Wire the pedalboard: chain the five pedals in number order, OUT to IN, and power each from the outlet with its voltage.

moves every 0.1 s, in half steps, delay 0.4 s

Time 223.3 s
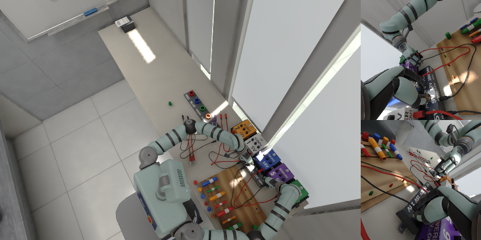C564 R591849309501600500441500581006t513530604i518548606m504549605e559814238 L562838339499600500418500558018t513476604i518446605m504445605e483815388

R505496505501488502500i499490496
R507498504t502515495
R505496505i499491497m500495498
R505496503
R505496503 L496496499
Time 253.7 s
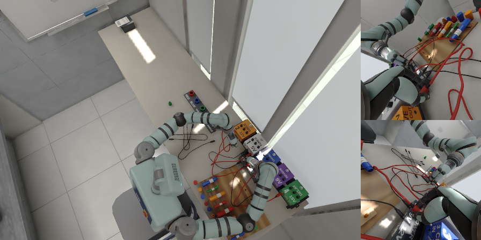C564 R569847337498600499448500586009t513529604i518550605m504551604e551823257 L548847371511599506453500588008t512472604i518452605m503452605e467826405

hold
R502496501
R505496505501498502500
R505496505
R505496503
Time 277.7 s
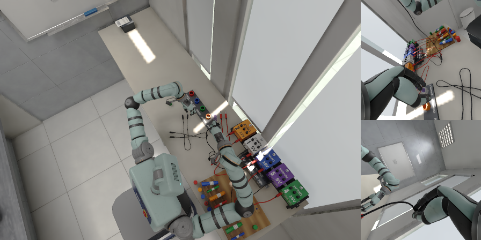C564 R515756361502571571458436565006t512530604i518547606m503549606e547794273 L483819414500600499417500556019t513476604i518445606m504445605e397799421

R493572504460512507500
R495570505460510507500
R495568505460508507500
R495568505463508508500
R493562506467506507500
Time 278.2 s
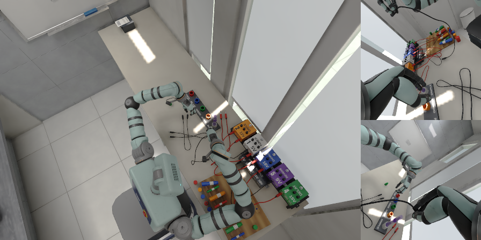C564 R512781360505594535473468591006t512530604i518547606m503549605e546789271 L483819414500600499417500556019t513476604i518445606m504445605e397799421

R497536503480504503500
hold
R499498496500500500500
hold
hold
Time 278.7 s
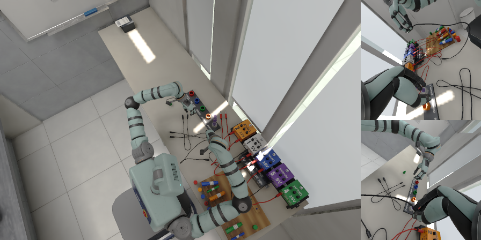C564 R511799362500600501481499598006t512530604i518547606m503549605e543786277 L483819414500600499417500556019t513476604i518445606m504445605e397799421

L499500496500502500500
R506500492500498500500 L507508479502512499500
R517504485500496500500 L516518458502524499500
R525506479500496500500 L524532435500534500500
R531508477500494500500 L532542419500540500500
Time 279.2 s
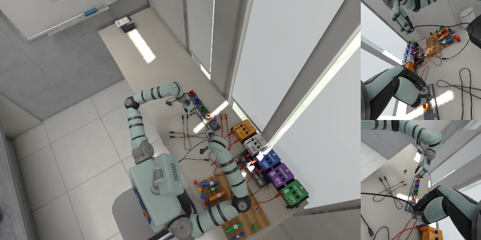C564 R511800362500600500482500598006t512530604i518547606m503549605e543786278 L483819414500600499417500556019t513476604i518445606m504445605e397799421

R532510475500494500500 L536546411500544500500
R532510475500494500500 L535548409499544498500
R532510475500494500500 L533548410499546498500
R532512475500494500500 L533548410500546500500
R532512473500492500500 L535550409500546500500
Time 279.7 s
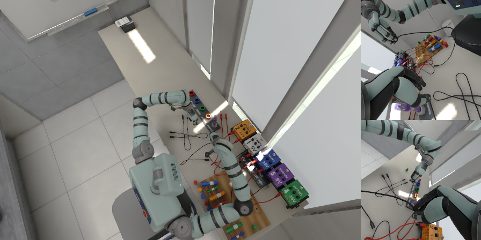C564 R517802358500600500478500597006t512530604i518547606m503549605e545789274 L489828399500600500436499577019t513476604i518445606m504445605e407807424

R532510473500492500500 L535550409498544499500
R532510475499494498500 L534548414498540499500
R527508478499496498500 L532546421500538500500e584548460
R520506482500496500500 L528546428500534500500
R513504488 L524546437499526498500
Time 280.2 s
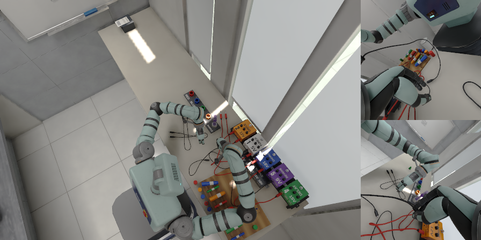C564 R526806351500600500471500596006t512530604i518547606m503549605e549795267 L499842374500600500476499597019t513476604i518445606m504445605e431822423

R507500494 L517538458499514498500
L511526478
L502512491
hold
hold
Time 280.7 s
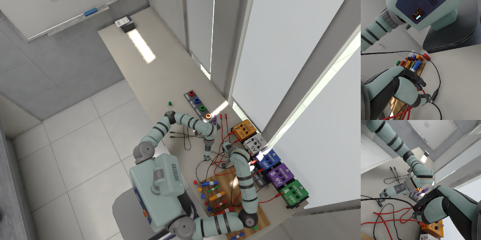C564 R533809347500600500468500595006t512530604i518547606m503549605e551799262 L508856355500600500506500600019t513476604i518445606m504445605e451833413

hold
hold
hold
L500496500
R496498499
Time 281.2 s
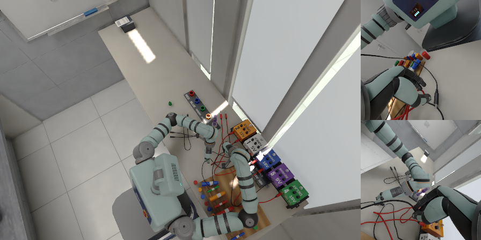C564 R533809347500600500468500595006t512530604i518547606m503549605e551799262 L509859353500600500507500600019t513476604i518445606m504445605e453836411

hold
hold
hold
hold
L498498499500484500500
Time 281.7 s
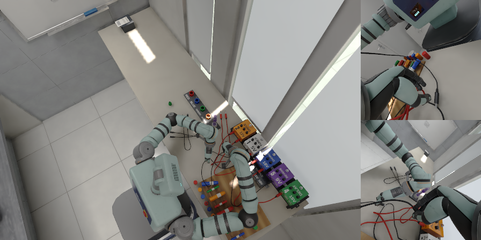C564 R532809347500600500468500595006t512530604i518547606m503549605e551799262 L509859353500600500507500600019t513476604i518445606m504445605e453836411

L496498499500466500500
L493500498500454500500
L495500497502448499500
L495504497500446500500e469516508
R499496498 L495508497500448500500
L495518497500448500500
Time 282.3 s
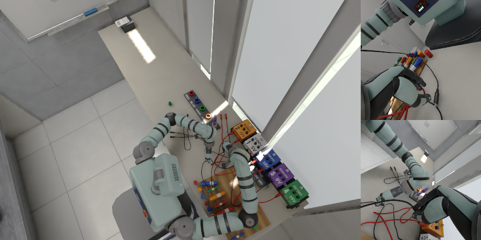C564 R532809347500600500468500595006t512530604i518547606m503549605e551799262 L509859353500600500494500600019t513476604i518445606m504445605e451837412

L495528497500450500500
L495540497500466500500
L497544497500484500500
L499534498
L499518498t500498500i500504500m500502500
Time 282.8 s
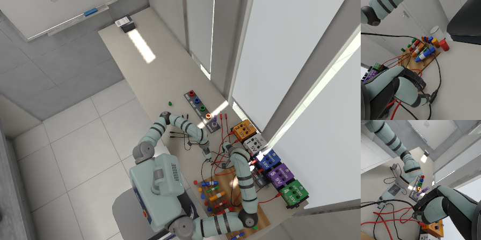C564 R533809347500600500468500595006t512530604i518547606m503549605e551799262 L508862353500600500447500585019t513476604i518445606m504445605e442840415

L498506499499500498500t500496500i500506500m500504500e496514493
Lt500496500i500506500m500505500e498512494
L498500501502500499500t500496500i500507499m500505500
L498500501502500501500t500496500i500507499m500505500
Lt500496500i500506500m500505500
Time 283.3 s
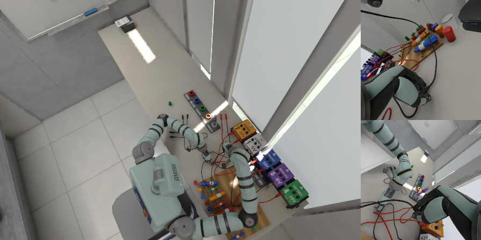C564 R533809347500600500468500595006t512530604i518547606m503549605e551799262 L508871353500600500434500575018t513476604i518446606m504445605e438846414

Lt500498499i500502499m500500499
Rt503513496m501495498 Lt500493498i499504498m500501499
Lt501488495i499506496m500502498
Lt501488496i499507497
Lt501488496i500508497m500504498
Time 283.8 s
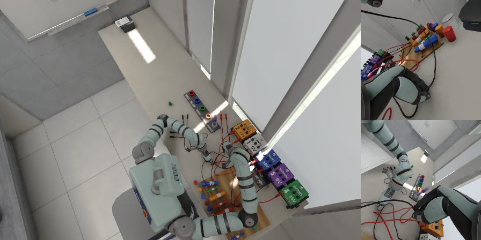C564 R533809347500600500468500595006t512530604i518547606m503549605e551799262 L508871353500600500433500574007t513472605i518453606m504452606e437847413

hold
hold
Li499508497
R499496498500498500500 L498486499
R504492493500496500500 L498458499
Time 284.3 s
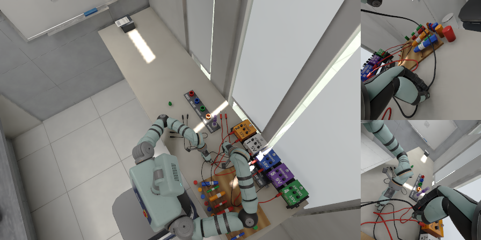C564 R532809347500600500468500595006t513529605i518547606m504549605e551799262 L507871353500600500433500574006t513471604i518453605m503451605e437847413

R511488487500494500500 L501424502
R518484481500492500500 L503396503500504500500
R520482476500492500500 L508380512500508500500e529424515
R522482475500492500500 L513376525500512500500e527424509
R524484475500490500500 L520380534500516500500e528424505
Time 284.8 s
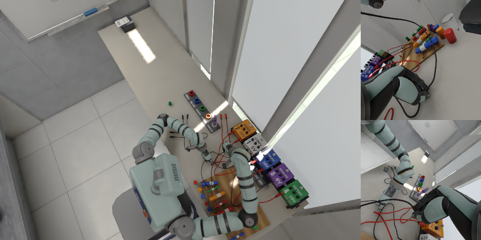C564 R533808347500600500466500594006t513529605i518547606m504549605e551799262 L507868353500600500433500574006t513471604i518453605m503451605e438844414

R529488471500490500500 L527382538500516500500e533426499
R536498463499490498500 L535382538500514500500
R545514452499488498500 L544384538500512500500
R552538446500486500500t501513496 L552404538500508500500
R553568444500484500500 L560440537500508500500
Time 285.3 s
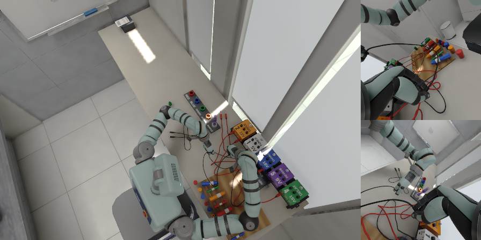C564 R539805341500600500459500591006t513529605i518547606m504549605e551798258 L511837358500600501440500580006t513471604i518453605m503451605e446823418

R547594452500484500500e503574466 L561478535500508500500
R536610463500488500500 L554510529
R523618477499490498500 L546534523502504499500
R515622488499492498500 L543550521501504498500
R513614496 L545566519501506498500
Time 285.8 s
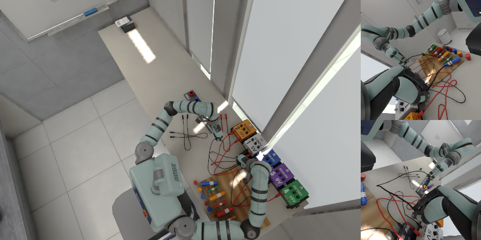C564 R552813329500600500448500585006t513529605i518547606m504549605e553805248 L524811370500600500449500586006t513471604i518453605m503451605e457805413

R515600502499498498500 L546592516502506499500
R517586508 L544608515501506498500
R513574511 L538610517
R510558508 L529596515
R507540504i499490496 L517572510
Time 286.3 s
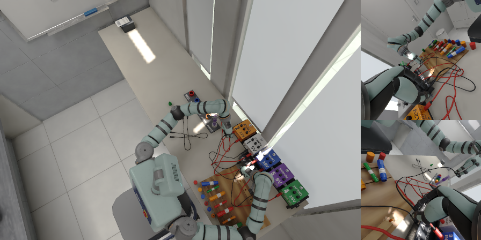C564 R560846323500600501441499581006t513529605i518547606m504549605e551826242 L538821376500600500454500589006t513471604i518453605m503451605e466809407

R503524503 L508544506
hold
R498498501 L498500501
L498498499
hold
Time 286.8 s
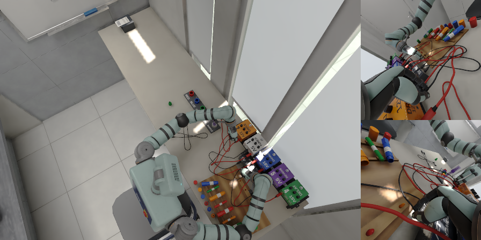C564 R564865325500600501440500580006t513529605i518547606m504549605e548837244 L548847381500600500457500590006t513471604i518453605m503451605e470823402

R500496500500498500500t502518493i499487495m500494498
R505496503500492500500t502520492i499486494m500494497
R507496504502488499500
R507496504t502520492m500493497
R507496502
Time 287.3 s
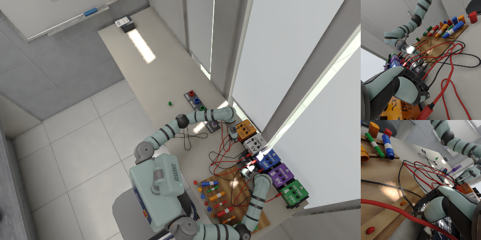C564 R564867325501600500440500580006t513529605i518547606m504549605e548838245 L548850381501600500457500590006t513471604i518454605m503452605e470824401

R509498502
R507496502499500498500
hold
hold
R502500501
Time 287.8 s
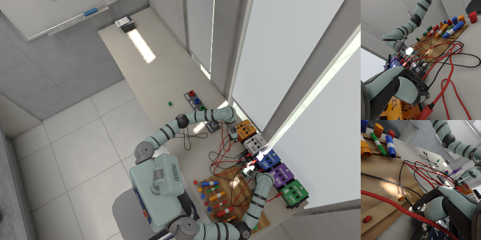C564 R567867326501600501436499577005t513530605i520546606m503549605e548837248 L548850381501600500457500590006t513471604i518454605m503452605e470824401

hold
R503498503t502526489i496483492m501491496
R505500505t503527487i496482491m501490495
R508500506i496481491
R512500507
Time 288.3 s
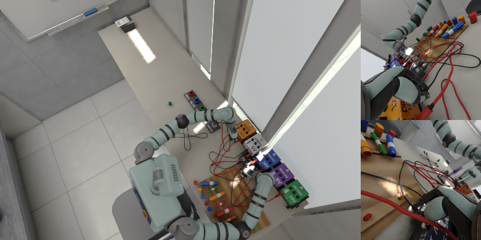C564 R567867326501600501435500576005t513530605i520546606m503549605e548837248 L548849381501600500457500590006t513471604i518454605m503452605e470824401

R514500506
R514500505
hold
hold
R515500502t500526487i495476489m500488495
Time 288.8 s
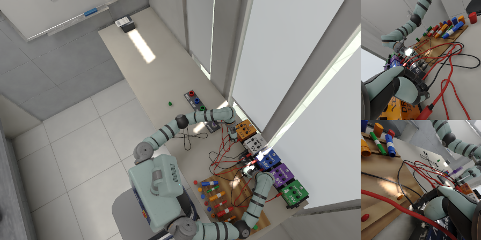C564 R567867327501600501435500576004t516532604i520549607m504550606e548837250 L548849381501600500457500590006t513471604i518454605m503452605e470824401

R519500501t500527485i495474487m500487494
R521498500t500527485
R524500504
hold
hold
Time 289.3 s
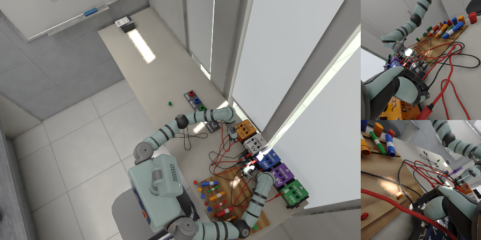C564 R567867327501600501435500576004t517535603i521551607m504551606e548836250 L548849381501600500457500590006t513471604i518454605m503452605e471824401

hold
hold
hold
R503498495
R498498492t498520490i496475489m501489495
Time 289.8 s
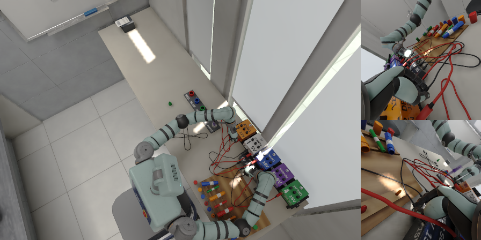C564 R570867328501600501435500576002t518537602i520553608m503551606e548836252 L548850381501600500457500590006t513471604i518454605m503452605e471824401

Rt497506497i498487494m501496497
Rt496491502i499499498m501502499 L498496499501500502500
R498496494t496489501i499503498m501504499 L499498498496500509500
R496492495t496488502 L501500498492500517500
R495482495t497490501i498503499m500503500 L499500496495500512500
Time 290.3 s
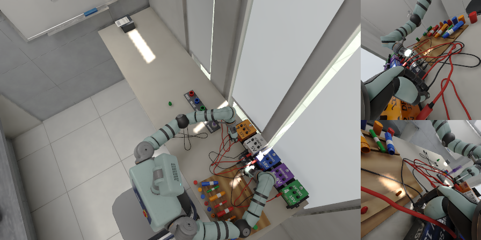C564 R569867328501600501435500576003t517536603i520552607m503551606e548836251 L548850381501600500457500590006t513471604i518454605m503452605e470824401

R492470494m500501500 L497500497499500504500m500502500
R490450494t499496500i499500500
R493432498500502500500
R501416502501508502500t500500499
R510408508501516502500
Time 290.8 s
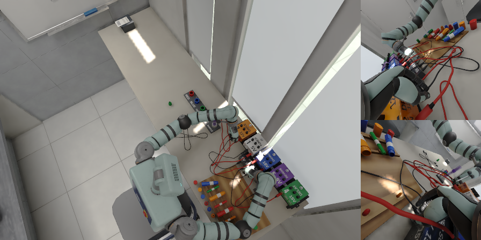C564 R569865327501600501436500576020t512522605i518555605m504555605e549835249 L549850381493600496457500590005t513471604i518454605m503453604e473822399

R524426520499532502500t501503500
R535452528499546502500t501503500
R532474524500542500500
R521486517500528500500
R510494508500514500500
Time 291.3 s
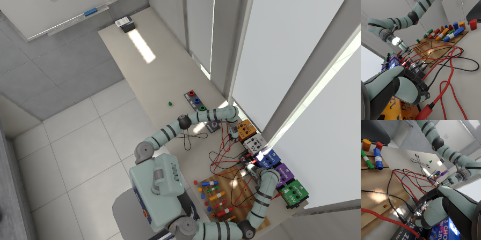C564 R570845328501600501443500582022t512521604i517555605m504555605e551825249 L548850381492600496456500590005t513471604i518454605m503453605e473822398

hold
hold
hold
L497500497506500490500
L495498495511500480500
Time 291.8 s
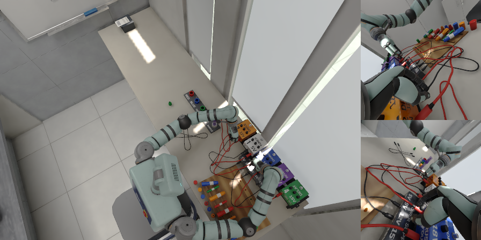C564 R576840333499600500467500595019t512523604i517555605m504555605e552820252 L548850381492600496457500590005t513471604i518454605m503453605e473822398

L495498497508502485500
R498496499
hold
hold
R495500505500484500500
R492502515500466500500
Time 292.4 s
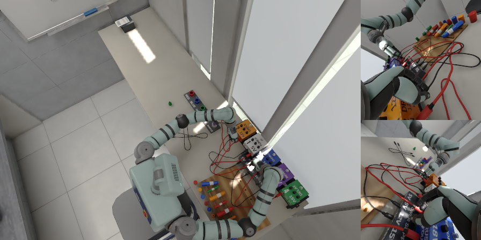C564 R576840333500600500467500594019t512523604i517555605m504555605e552820252 L548850381501600501457499590006t513471604i518454605m503453605e470824401

R486502525500450500500
R483504528500436500500
R483504530501432498500m500499500
R483504530501434498500
R485502523499448498500
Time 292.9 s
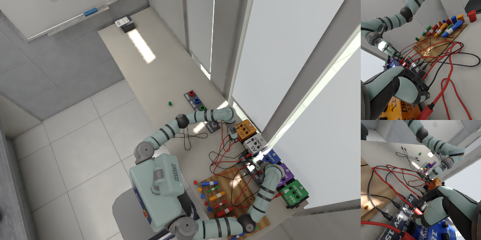C564 R575841335500600500451500587019t512523604i517555605m504555605e552819256 L548850381502600501457499590006t513471604i518454605m503453605e470824401

R489500513499466498500
R493498504500484500500
R495498497
hold
hold
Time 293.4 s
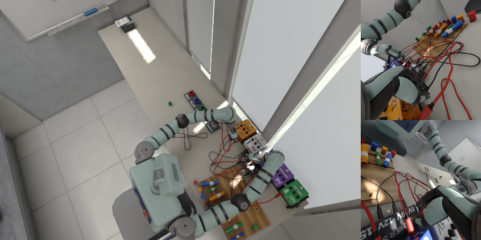C564 R572842343500600501412500548018t512523604i517555605m504554605e546812280 L548850381502600501457500590006t513471604i518454605m503452605e470824401

hold
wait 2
R494480502508508500500
R492464508516516500500
R495454518525524499500
R501450533533530499500
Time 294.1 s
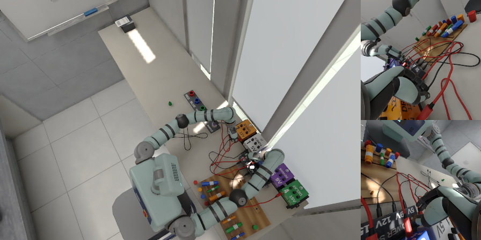C564 R572843343500600500410500544018t512523604i517555605m504554605e543809285 L548850381502600501457500590006t513471604i518454605m503452605e470824401

R509458549537532498500
R513470556534530495500
R513482548526522495500
R510492535517514495500
R505496517510506497500
